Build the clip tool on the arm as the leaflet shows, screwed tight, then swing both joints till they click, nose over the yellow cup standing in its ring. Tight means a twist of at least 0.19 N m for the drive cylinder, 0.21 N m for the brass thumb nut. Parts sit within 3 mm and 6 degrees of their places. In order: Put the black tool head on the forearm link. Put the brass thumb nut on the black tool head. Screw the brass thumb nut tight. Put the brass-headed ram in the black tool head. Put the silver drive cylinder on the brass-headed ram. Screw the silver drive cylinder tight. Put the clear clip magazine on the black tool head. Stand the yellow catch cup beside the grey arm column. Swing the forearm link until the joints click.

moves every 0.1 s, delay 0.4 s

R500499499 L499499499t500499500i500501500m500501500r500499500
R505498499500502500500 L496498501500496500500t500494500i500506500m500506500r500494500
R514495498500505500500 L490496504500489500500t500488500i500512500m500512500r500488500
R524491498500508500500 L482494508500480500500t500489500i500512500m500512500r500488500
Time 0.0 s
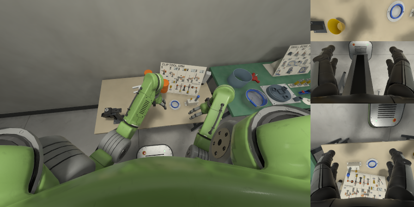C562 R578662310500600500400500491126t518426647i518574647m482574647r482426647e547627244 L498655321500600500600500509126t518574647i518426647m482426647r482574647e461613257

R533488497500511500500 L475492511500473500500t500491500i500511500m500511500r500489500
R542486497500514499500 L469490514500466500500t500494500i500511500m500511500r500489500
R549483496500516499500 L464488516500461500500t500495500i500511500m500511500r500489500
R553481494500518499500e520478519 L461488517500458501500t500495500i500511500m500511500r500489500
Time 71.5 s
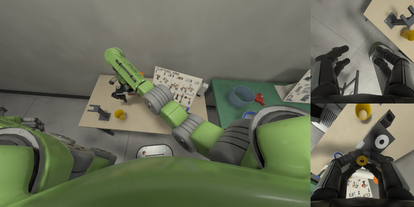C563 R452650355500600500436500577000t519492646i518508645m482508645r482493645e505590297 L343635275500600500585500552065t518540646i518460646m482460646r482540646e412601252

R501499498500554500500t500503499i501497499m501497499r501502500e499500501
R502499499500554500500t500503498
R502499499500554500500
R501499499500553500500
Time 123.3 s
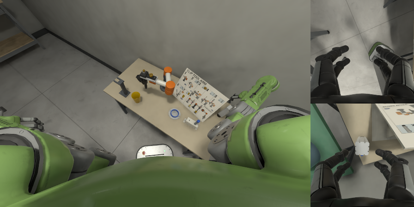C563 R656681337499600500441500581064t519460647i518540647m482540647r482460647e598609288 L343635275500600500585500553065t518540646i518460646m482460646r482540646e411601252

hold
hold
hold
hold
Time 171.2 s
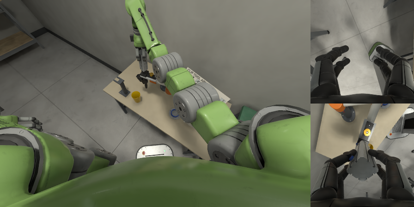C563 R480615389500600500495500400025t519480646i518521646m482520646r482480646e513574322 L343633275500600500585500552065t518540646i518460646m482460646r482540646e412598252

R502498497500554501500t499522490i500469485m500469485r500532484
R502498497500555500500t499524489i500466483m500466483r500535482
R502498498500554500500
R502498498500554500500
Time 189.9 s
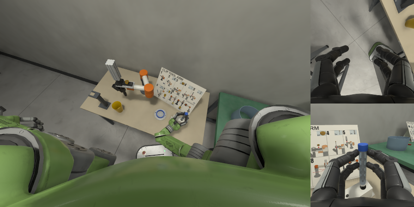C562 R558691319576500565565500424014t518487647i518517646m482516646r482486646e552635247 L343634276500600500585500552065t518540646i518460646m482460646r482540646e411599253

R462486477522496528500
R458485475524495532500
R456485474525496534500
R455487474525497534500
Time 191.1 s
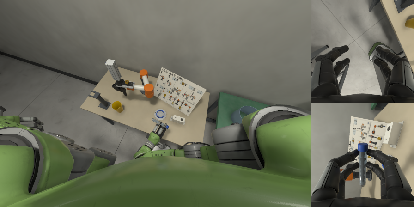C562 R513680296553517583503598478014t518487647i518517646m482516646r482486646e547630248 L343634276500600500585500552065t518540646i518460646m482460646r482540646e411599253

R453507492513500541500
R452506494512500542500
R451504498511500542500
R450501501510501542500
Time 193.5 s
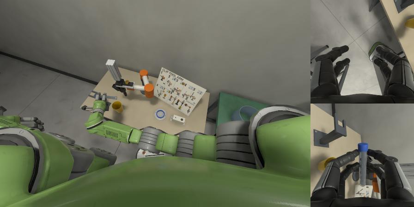C562 R408655342475539589530416545014t518487647i518517646m482516646r482486646e498620263 L343635276500600500585500552065t518540646i518460646m482460646r482540646e412600252

R499484539494502521500
R504495524496501514500
R507504510498501507500
R507504502
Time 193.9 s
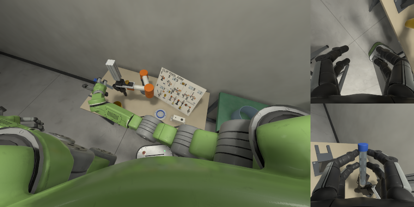C563 R404644364464537586563442552014t518487647i518517646m482516646r482486646e496615274 L343635276500600500585500552065t518540646i518460646m482460646r482540646e412600252

R505502498
R503500499
hold
hold
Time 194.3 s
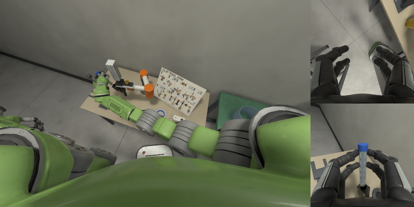C563 R404643373460535585574457553014t518487647i518517646m482516646r482486646e496612280 L343635275500600500585500552065t518540646i518460646m482460646r482540646e412600252

hold
hold
hold
Rt500517492i500476489m500477491r500521491
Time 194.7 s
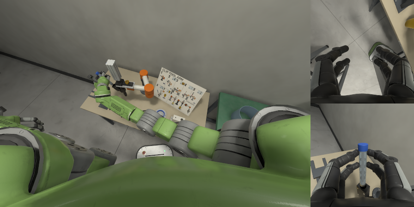C563 R405643373460535585574457553014t518487647i518517646m482516646r482486646e496613280 L343635276500600500585500552065t518540646i518460646m482460646r482540646e412600252

hold
R502497498
hold
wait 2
R503500498500500499500
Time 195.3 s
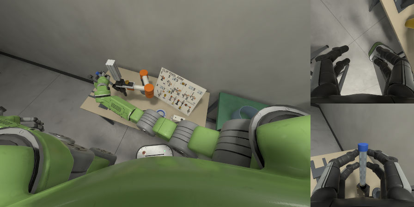C563 R405643373460535585574457553014t518487647i518517646m482516646r482486646e497613280 L343635276500600500585500552065t518540646i518460646m482460646r482540646e412600252

R504501498
R504502498
R504502499
hold
hold
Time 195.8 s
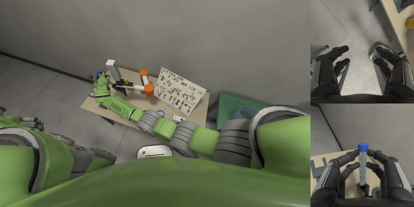C563 R405643373460535585573457553014t518487647i518517646m482516646r482486646e497613280 L343635276500600500585500552065t518540646i518460646m482460646r482540646e412600252

hold
R502499498
hold
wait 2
R502500499
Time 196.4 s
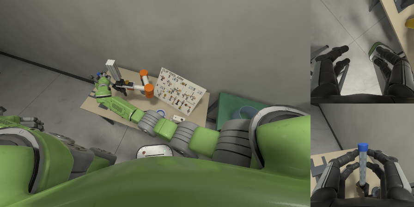C563 R406644373460535585573457553014t518487647i518517646m482516646r482486646e497614280 L343635276500600500585500552065t518540646i518460646m482460646r482540646e412600252

hold
R503502499
R504503499
R506505498
R507507498
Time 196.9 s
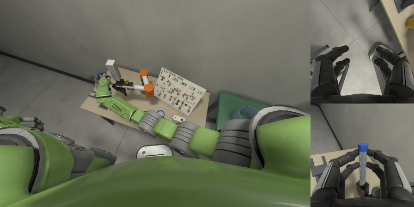C563 R406645373460535585573457553014t518487647i518517646m482516646r482486646e498614280 L343635276500600500585500552065t518540646i518460646m482460646r482540646e412600252

R508509497
R509509498
R508508498
R507508498
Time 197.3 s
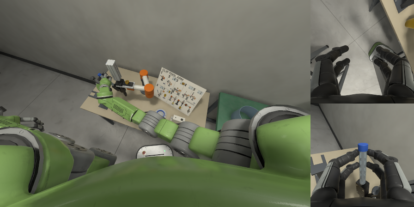C563 R408647373460535585573457553014t518487647i518517646m482516646r482486646e499615279 L343635276500600500585500552065t518540646i518460646m482460646r482540646e412600252

R506505498
R505503498
R503501499
hold
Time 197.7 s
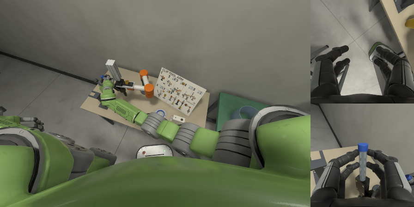C563 R410651372460535585573457553014t518487647i518517646m482516647r482486646e501618279 L343635276500600500585500552065t518540646i518460646m482460646r482540646e412600252

hold
hold
hold
Rt500509497i500487496m500488496r500511496
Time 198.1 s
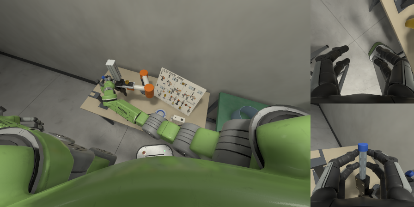C563 R411652372460535585573457553014t519487647i518517646m482516647r482486646e502619278 L343635276500600500585500552065t518540646i518460646m482460646r482540646e412600252

Rt499500500i500499500m500499500r500501500
Rt500499500i500501500m500501500r500499500
Rt500499500i500501500m500501500r500499500
R502499498t500499499i500502499m500502499r500499499
Rt500498499i500502499m500502499r500498499
Rt500491500i500507500m500507500r500492500
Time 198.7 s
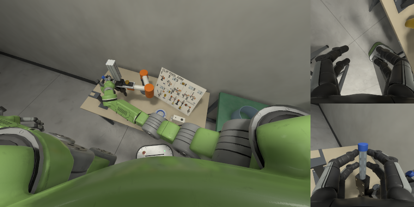C562 R411652372460535585573457553017t518486647i518518647m482517647r482484647e502619278 L343635276500600500585500552065t518540646i518460646m482460646r482540646e412600252

R501498499t500492500i500506500m500506500
Ri500503500m500504500r500495500
Rm500501500r500498500
Ri500499500
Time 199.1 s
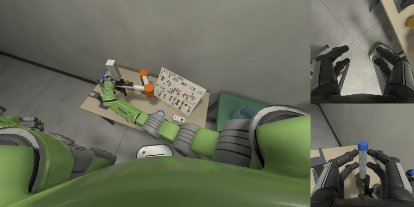C563 R412653372460535585573457553021t518483646i518520646m482519646r482482646e502619278 L343635276500600500585500552065t518540646i518460646m482460646r482540646e412600252

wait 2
R502494495500499500500 Lt500506500i500495500m500495500r500506500
R503489490 Lt500511500i500489500m500489500r500511500
R503484484 Lt500516500i500484500m500484500r500516500
R504480479
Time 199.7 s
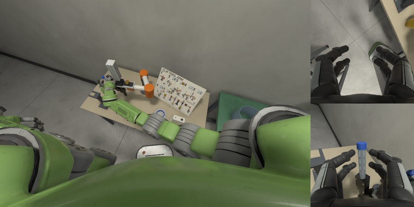C563 R412653372460535585573457553032t518476647i518524646m482524646r482476646e502619278 L343635276500600500585500552065t518540646i518460646m482460646r482540646e412600252

R506474472 Lt500506500m500493500
R508467466
R511469461
R515468462
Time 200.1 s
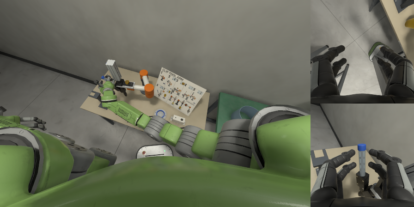C563 R412649367459536584573457554032t518476647i518524646m482522646r482476646e504621276 L343635275500600500585500552090t518554646i518447647m482448647r482552647e412600252

R529475471496502500500
R546483482491503500500
R559492495488504500500
R565497503487505500500 L503499501500501500500
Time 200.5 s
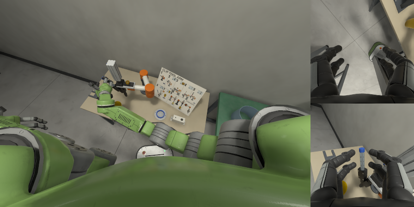C562 R416636353459535584573457554032t518476647i518524646m482524646r482476646e510624268 L343635276500600500585500552097t518557646i518443646m482443647r482557647e412600252

R568501509486505500500 L508504505500507501500
R567502511485505500500 L514511511501514502500
R566502515486505500500 L522518519501521503500
R565503518486505500500 L528523525501527503500
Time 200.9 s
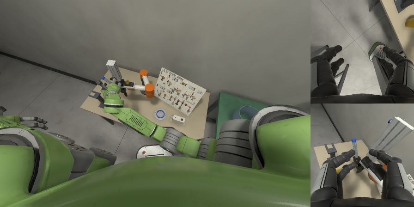C562 R435630347462546580575464556032t518476647i518524646m482524646r482476646e522627263 L343635276500600500585500552097t518557646i518443646m482443647r482557647e412600253

R565504522486506500500 L533528530501534504500
R564504525486506499500 L537532534501539504500
R561504527487506499500e504495509 L538533536501541505500e529523499
R560505528488506499500 L537533536500541505500
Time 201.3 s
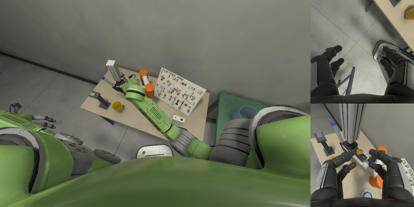C562 R462631353466560572578476557032t518476647i518524646m482524646r482476646e534627261 L349640282497600501595502531098t518557646i518443646m482443647r482557647e416605253

R560506528488506499500 L537532536500541506500
R561506527488506498500 L537531536500541506500
R562507526488506498500 L538531534499541506500
R562508524489506498500 L540531533498541507500
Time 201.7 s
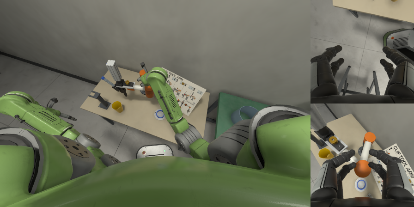C563 R488634363471573561583487555032t518476647i518524646m482524646r482476646e539625265 L364654297492600505597509475098t518557646i518443646m482443647r482557647e428616254

R562509523489506498500 L542530532498541508500
R562510521489506498500 L543530531498541508500
R563509518490506498500 L542530531497540508500
R563508515490506498500 L542531531497540508500
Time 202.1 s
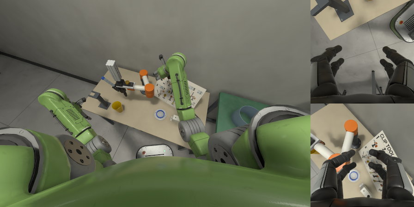C563 R513637375477584550587494550032t518476647i518524646m482524646r482476646e542620275 L379667312487599509564515425098t518557646i518443646m482443647r482557647e438623252

R564505508490507497500 L541532532496540509500
R565502500490507497500 L539532532496539510500
R564499490490507496500 L535529530496536509500
R562494481489507496500 L530526526496531507500
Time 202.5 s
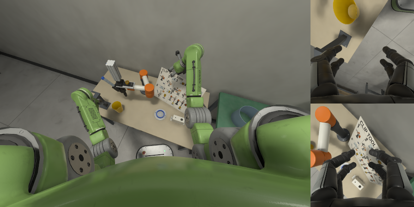C563 R539641383483591537590500543032t518476647i518524646m482524646r482476646e549613286 L396680326482598513509515401098t518557646i518443646m482443647r482557647e444628251

R558490472489506496500 L523520520497525506500
R554487466490506496500 L516514514499518504500
R551485461491506496500 L508507507500510502500
R548484460491506496500 L502502502
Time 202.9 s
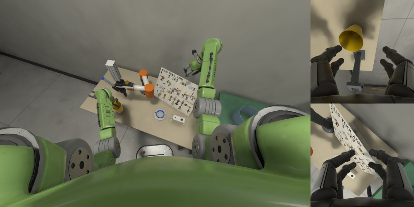C563 R566643382489596524594502534032t518476647i518524646m482524646r482476646e557606294 L412693339477596517455505411098t518557646i518443646m482443647r482557647e446631253

R543485463491506496500
R537487467492505497500
R529490474494504497500
R521493481495503498500
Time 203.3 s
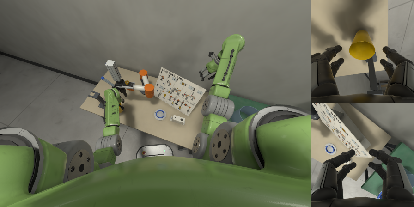C563 R590637367495599511597502526032t518476647i518524646m482524646r482476646e565600292 L418699345476595519436500423098t518557646i518443646m482443647r482557647e447632257

R510496490
hold
R499498499
hold
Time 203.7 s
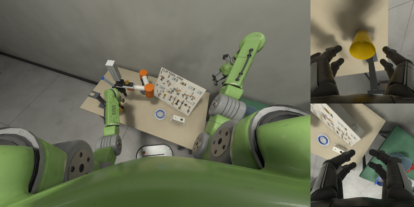C563 R605633355500600502598500519032t518476647i518524646m482524646r482476646e570594289 L418699345476595520436500423098t518557646i518443646m482443647r482557647e447632257

hold
hold
R498500499
R497500499 L498500499
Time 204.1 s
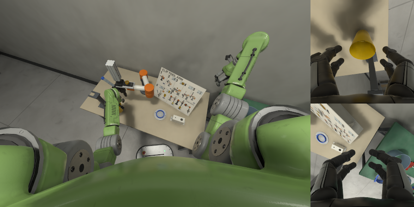C563 R606632354500600500598500518032t518476647i518524646m482524646r482476646e571592289 L418699345476595520436500423098t518557646i518443646m482443647r482557647e447632257

hold
hold
hold
L498505500e499493504
L497511501e498494506
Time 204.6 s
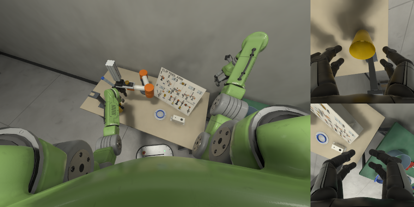C563 R606632354500600500598500518032t518476647i518524646m482524646r482476646e571592289 L417699345476595520436500423098t518557646i518443646m482443647r482557647e447632257

L495516502e498499508
L494519502
L494518504
L495518503
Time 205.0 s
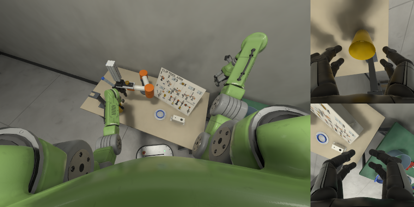C563 R606634354500600500598500518032t518476647i518524646m482524646r482476646e571594289 L417702346476595520436500423098t518557646i518443646m482443647r482557647e447633258

L496514502
L497510501
L498505500
hold
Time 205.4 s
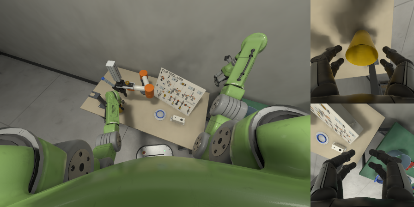C563 R606633354500600500598500518032t518476647i518524646m482524646r482476646e571593288 L415709347476595519436500423098t518557646i518443646m482443647r482557647e446632261

hold
hold
L500499499
hold
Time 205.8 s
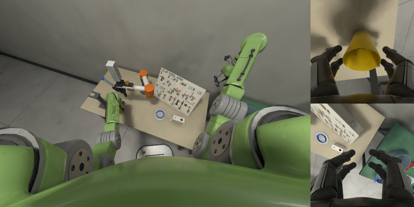C563 R606633354500600500598500518032t518476647i518524646m482524646r482476646e571593288 L414713348476595520436500423098t518557646i518443646m482443647r482557647e445633263

hold
Lt500493500i500506500m500505500r500495500
hold
Li500506500m500505500r500495500
Lt500499500i500506500m500505500r500495500
Li500506500m500505500r500495500
Lt500499500i500506500m500505500r500495500
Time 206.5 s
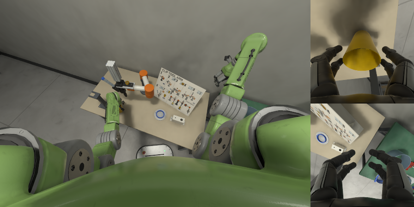C563 R606633354500600500598500518032t518476647i518524646m482524646r482476646e571593288 L414713348476595520436500423092t518553646i518446646m482445647r482555647e445633263

Lt500497500i500506500m500505500r500495500
Lt500496500i500505500m500505500r500495500
Lt500496500i500505500m500505500r500495500
Lt500497500i500505500m500505500r500495500
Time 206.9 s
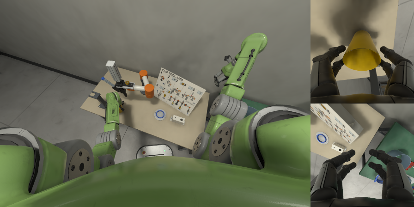C563 R606633354500600500598500518032t518476647i518524646m482524646r482476646e571593288 L414713348476595520436500423082t518550647i518453646m482451646r482549646e445633263

Lt500497500i500505500m500505500r500495500
Lt500496500i500500501m500505500r500499500
Lt500495500i500499500m500500501r500500501
Lt500499500
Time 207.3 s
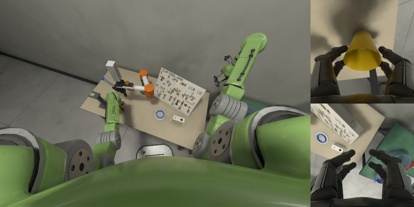C563 R606633354500600500598500518032t518476647i518524646m482524646r482476646e571593288 L414713348476595520436500423072t518546646i518458646m482457646r482544646e445633263

Lt500497500i500507499m500506499r500493499
Lt500494500i500514499m500514498r500488499
Lt500491499i500517498m500517497r500485498
Lt500491499i500515498m500515498
L499497499i500513498m500513498r500485498
L499493499t500491499
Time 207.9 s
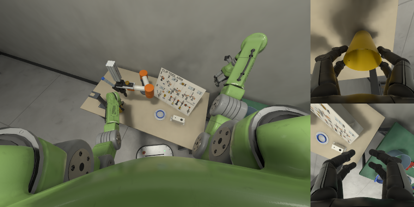C563 R606633354500600500598500518032t518476647i518524646m482524646r482476646e571593288 L414713348476595520436500423068t518543647i518459646m482459647r482543647e445633263

L500488499
L500483499
L500481500
L500485499
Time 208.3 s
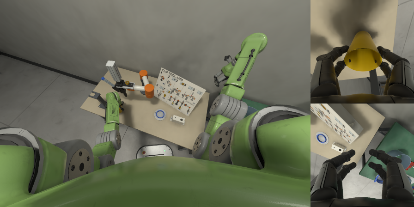C563 R606633354500600500598500518032t518476647i518524646m482524646r482476646e571593288 L414712348476595520436500423064t518542646i518462646m482461646r482542646e445633263

L500491499
L499496499
hold
hold
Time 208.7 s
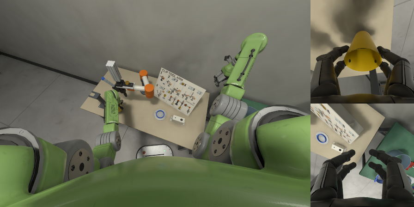C563 R606633354500600500598500518032t518476647i518524646m482524646r482476646e571593288 L414706348476595520436500423064t519542646i518461646m482461646r482542646e445632261

hold
L508498495499503500500
L518496491499507500500
L529495486499511499500
L537493482498514499500
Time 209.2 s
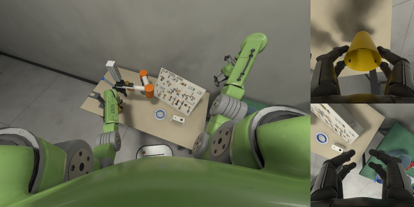C563 R606633354500600500598500518032t518476647i518524646m482524646r482476646e571593288 L414704348476595520436500423064t519542646i518461646m482461646r482542646e446632261

L545492480498518499500
L551490482498521498500
L555489486498523498500
L556488491498524498500
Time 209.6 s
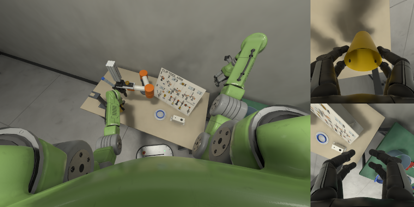C563 R606633354500600500598500518032t518476647i518524646m482524646r482476646e571593288 L421703345478595521430499429064t519542646i518461646m482461646r482542646e448632256

L557489494498523498500
L557490496499521499500
L558492496500519499500
L558493495500518498500
